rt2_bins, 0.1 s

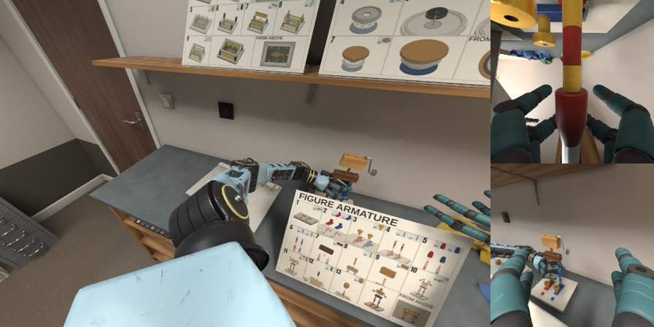R 643 164 337, 21 98 -8, 98 -21 0, 112, tips 19 -66 131, 19 66 131, -19 66 131, -19 -66 131. L 626 406 141, 77 -61 -16, 62 79 0, 54, tips 19 35 131, 19 -35 131, -19 -12 127, -19 12 127. Base. Head 72 38. Camera 81 85 652, 23 75 -62, 95 -30 0

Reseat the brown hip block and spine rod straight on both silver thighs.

0 128 128 128 128 128 128 0 128 128 128 128 128 128 128 128 128 128 128 128 128 128 128 128 128 128 134 128 128 128 128 128 128 128 128 128 128 128 128 128 128 128 128 128
